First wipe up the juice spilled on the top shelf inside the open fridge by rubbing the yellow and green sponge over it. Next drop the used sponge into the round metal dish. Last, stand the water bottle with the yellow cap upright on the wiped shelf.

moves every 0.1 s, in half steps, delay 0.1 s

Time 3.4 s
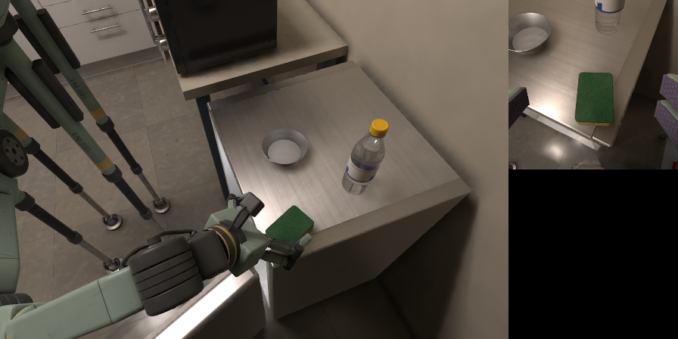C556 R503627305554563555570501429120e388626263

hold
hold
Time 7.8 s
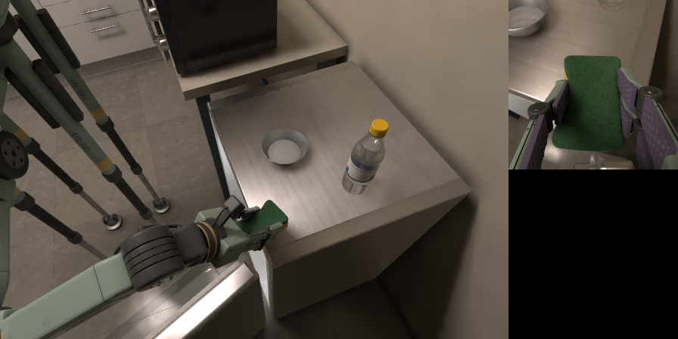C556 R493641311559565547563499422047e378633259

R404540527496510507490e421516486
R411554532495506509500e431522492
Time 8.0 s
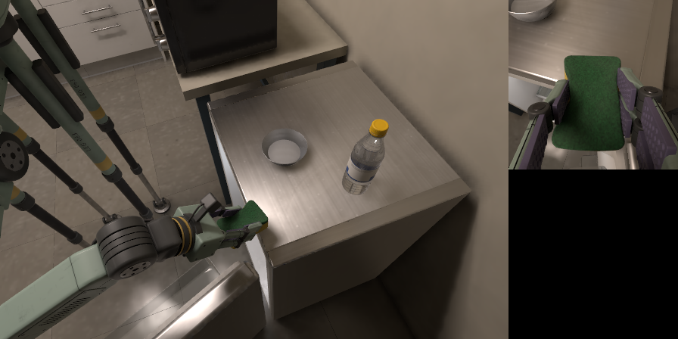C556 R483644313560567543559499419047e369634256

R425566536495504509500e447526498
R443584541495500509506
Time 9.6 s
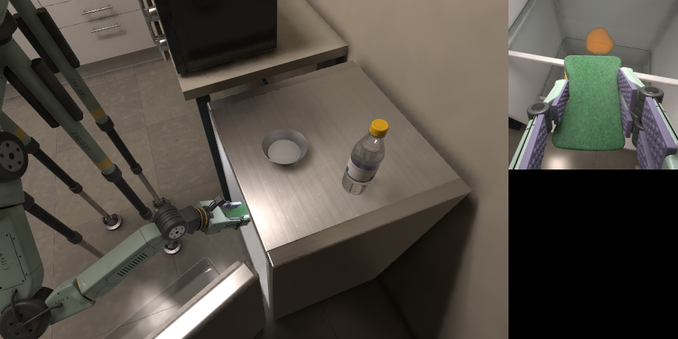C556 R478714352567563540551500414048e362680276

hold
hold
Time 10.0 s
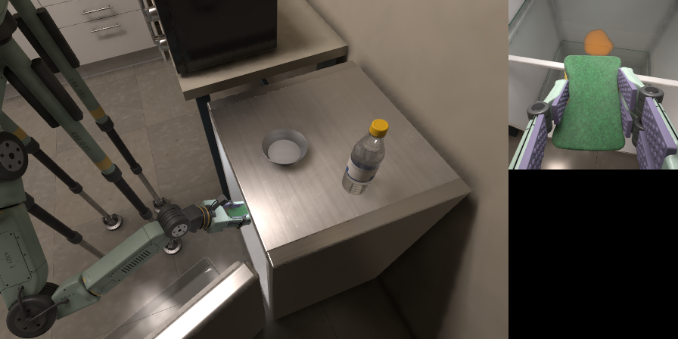C556 R479715353568562539550499413048e363684279

R544518519
R565530531501502498500
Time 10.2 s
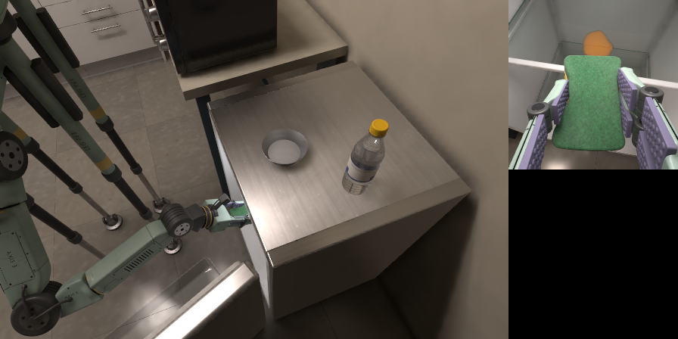C556 R482717354569562539549500413048e364684280

R581536537501504498500
R587540542501504498500
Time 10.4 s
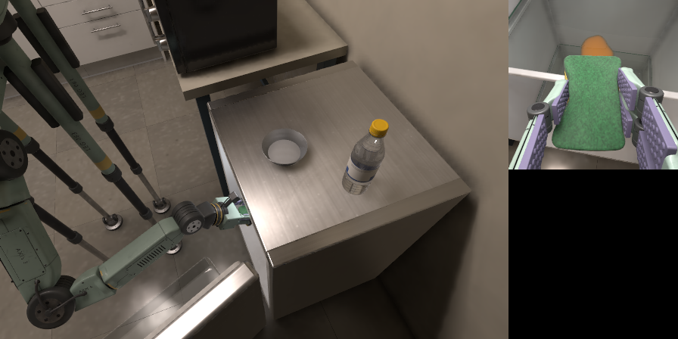C556 R490720358569561538549500413048e370686283

R590542542500504497500
R587548539498504499500
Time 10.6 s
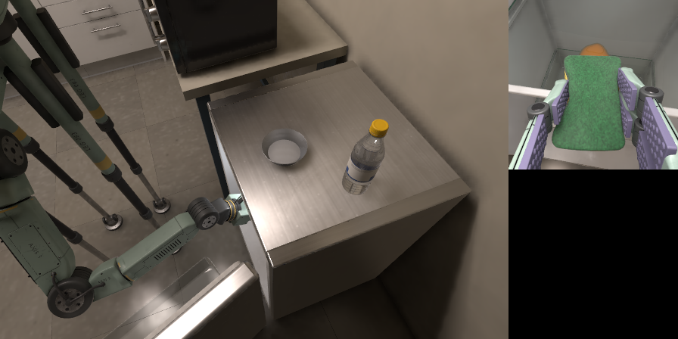C556 R499724363570561538548500412048e378688289

R578552534499504502500e574492549
R563554527
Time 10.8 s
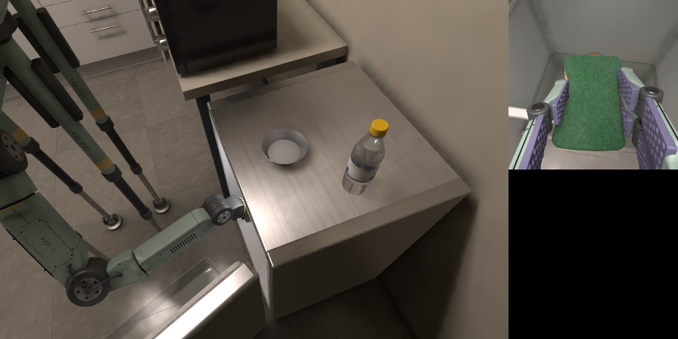C556 R508730367570562537547500412048e387688295

R547550521499502502500
R527530530499500502500
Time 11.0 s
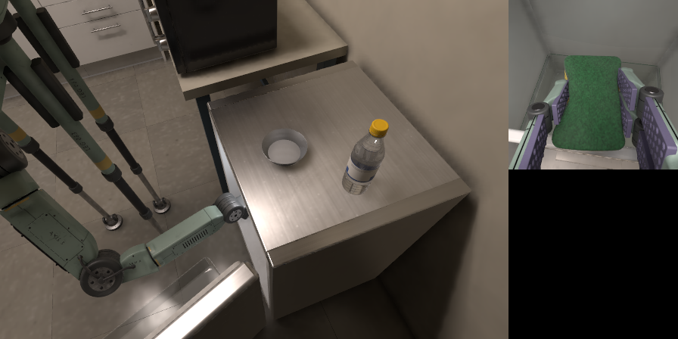C556 R514736370569562536546500411048e394687300

R518510544
R529504534
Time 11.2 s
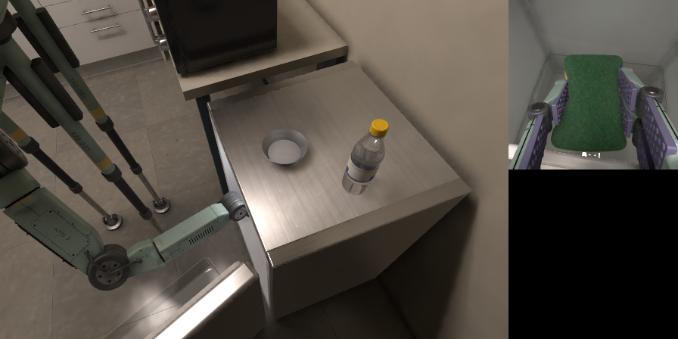C556 R517738373569563536547500412049e398686303

R542504512
R541502479500502500500
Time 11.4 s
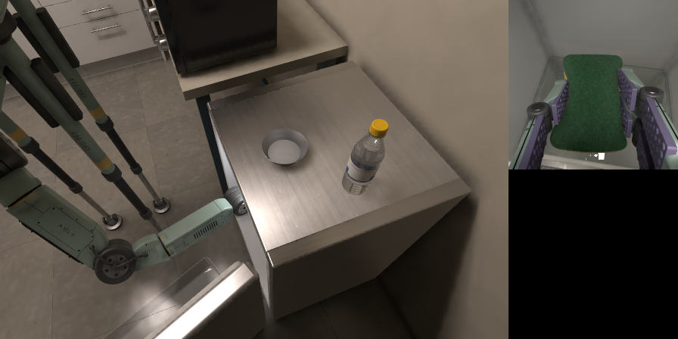C556 R520738377569563536547500412049e401686307

R527500458
R503500450500502500500
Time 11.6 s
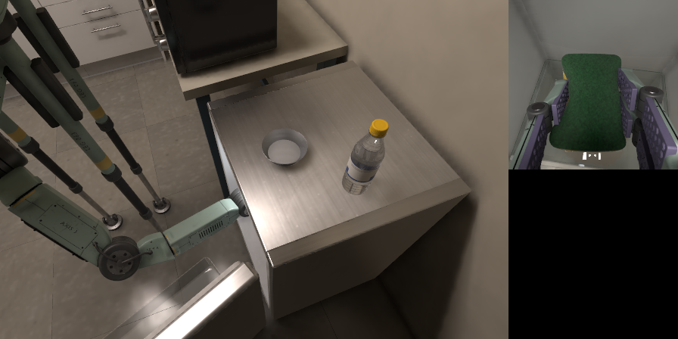C556 R524738374569563536546500411049e404683308

R477502459
R458504488
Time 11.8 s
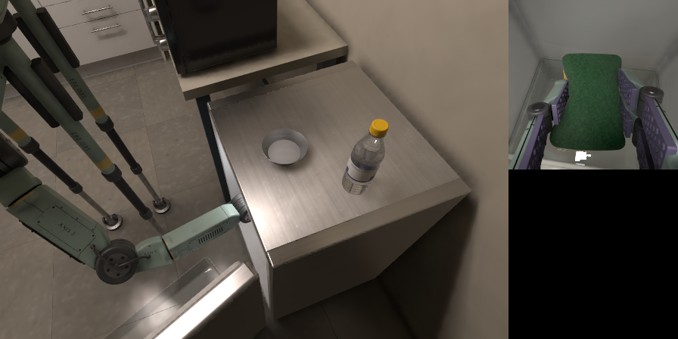C556 R523738369569563536546500411049e404682306

R457502517e468520491
R475502542499498502500
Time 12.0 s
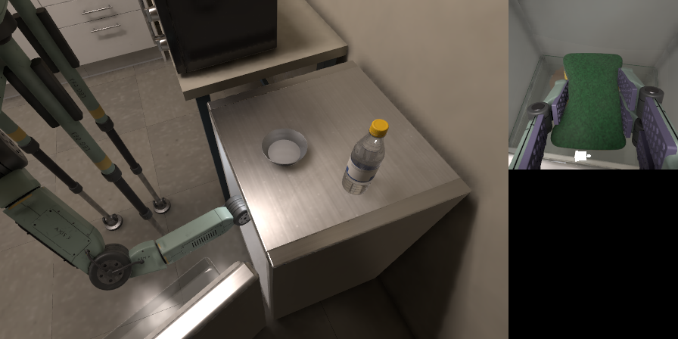C556 R519738369569563536546500411049e399685303

R496504551
R523504538
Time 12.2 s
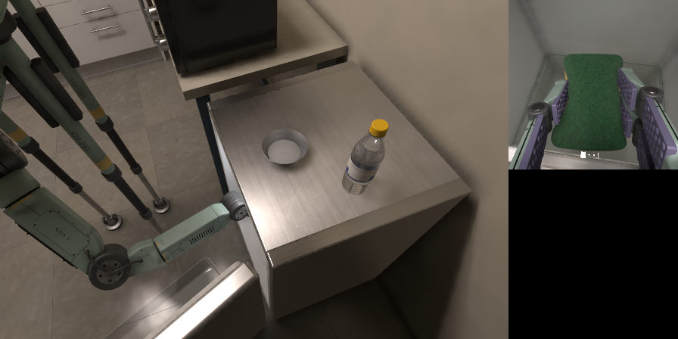C556 R517738373569563536546499411049e398686304

R541502511
R541500479
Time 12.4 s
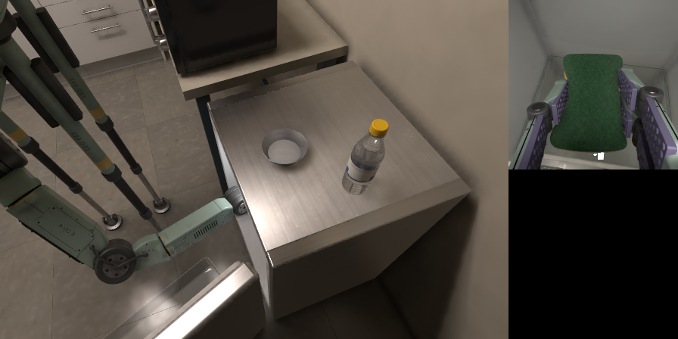C556 R520738377569563536546500411049e401686307

R527500458501502498500
R503500450
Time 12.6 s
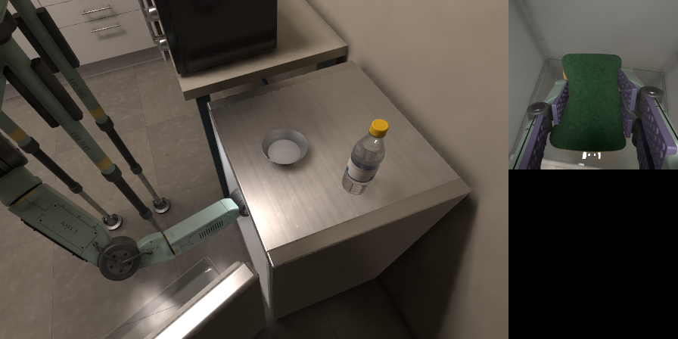C556 R524738374569563536546500411049e405683308

R475502461500502500500
R459502487
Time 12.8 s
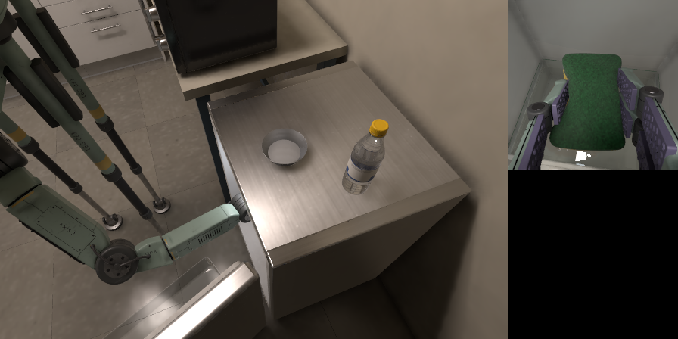C556 R523738369569563536546500411049e404682306

R457502517
R474504541500498500500
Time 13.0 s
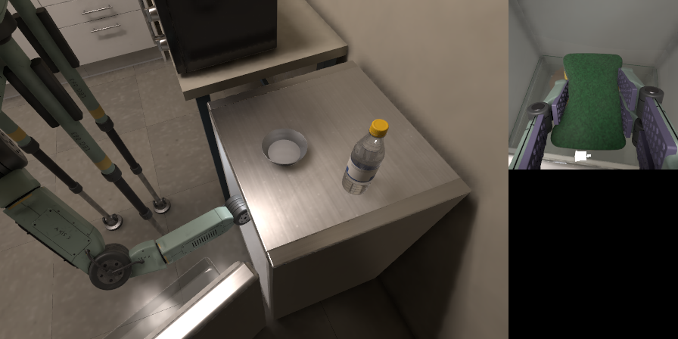C556 R519738369569563535545500411049e400685303

R499504548
R523502538499498502500
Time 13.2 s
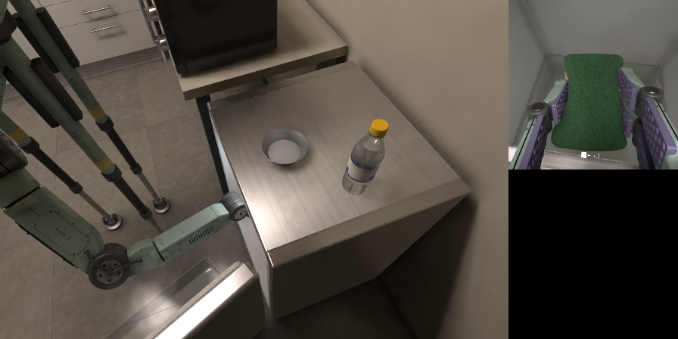C556 R517738373569563536546500411049e397687304

R541502513
R541500482
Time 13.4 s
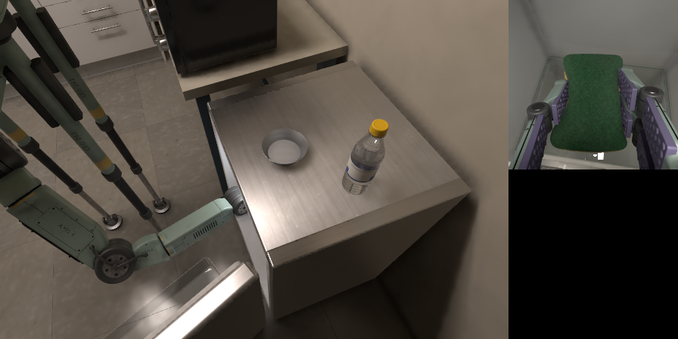C556 R520738377569563536546499411049e400686307

R527500458501502498500e516478484
R500502450
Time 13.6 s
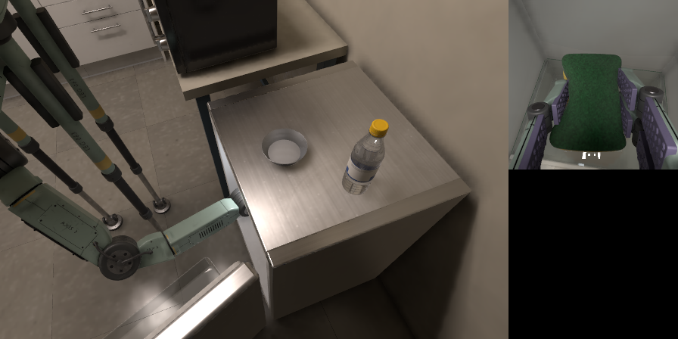C556 R524738374569563536546500411049e404684308

R475502461500502500500
R459502489
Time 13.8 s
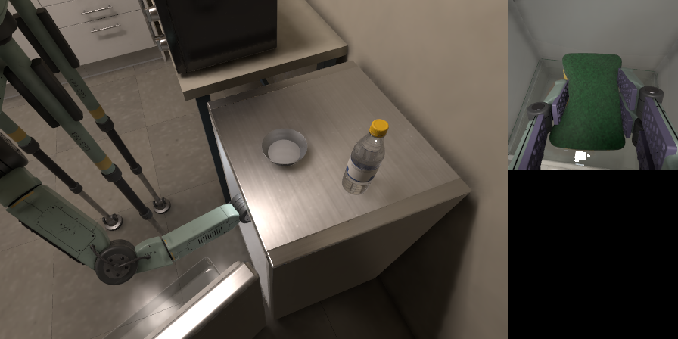C556 R523738369570563535546500411049e404682305

R453498513
R452480514501498498500
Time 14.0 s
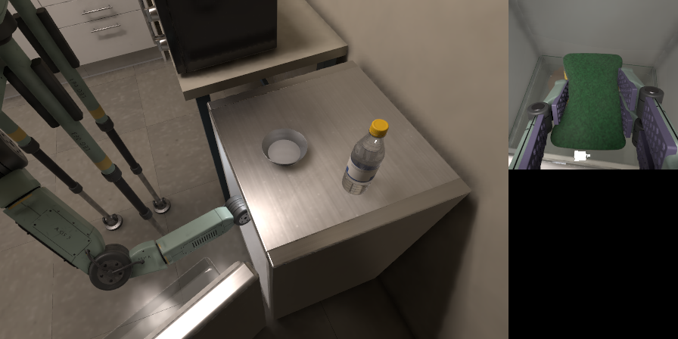C556 R519738368570563535545500411049e400684303

R454458496503498497500
R441444477501498496500
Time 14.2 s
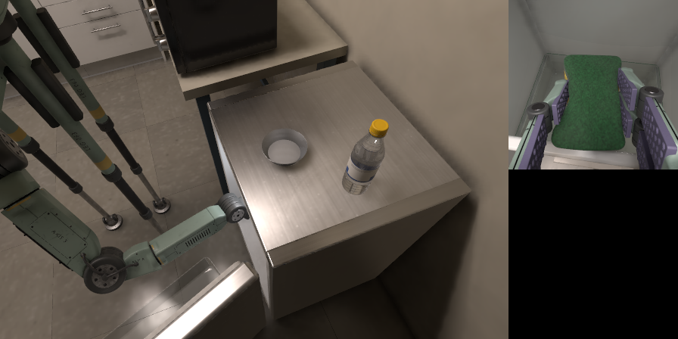C556 R514735369570562536546500411048e395687302

R425442468503498497500e426508451
R414446462501498498500e420502446
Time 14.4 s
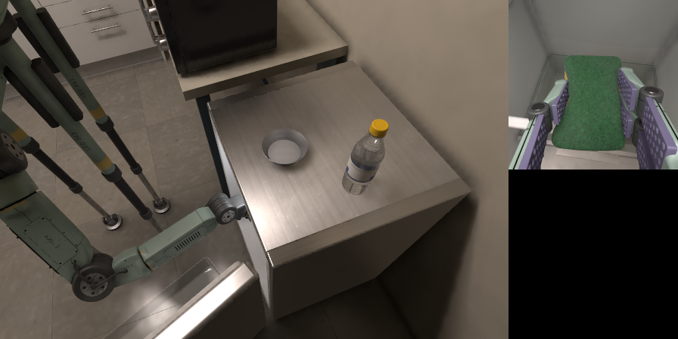C556 R507729366571561536546499411048e389689298

R411454460500496500500
R411460460500494503500
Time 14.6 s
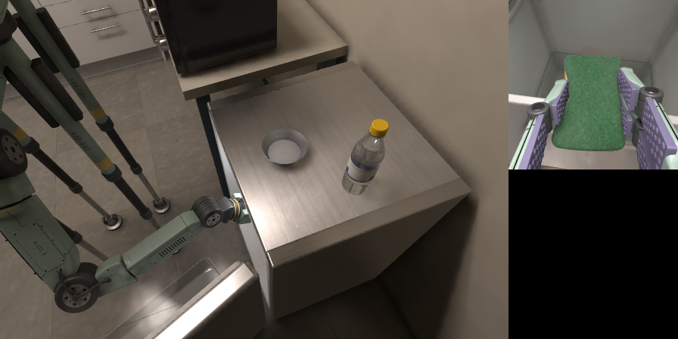C556 R498724362571560537546499411048e380689292

R417462462
R435470472500496503500
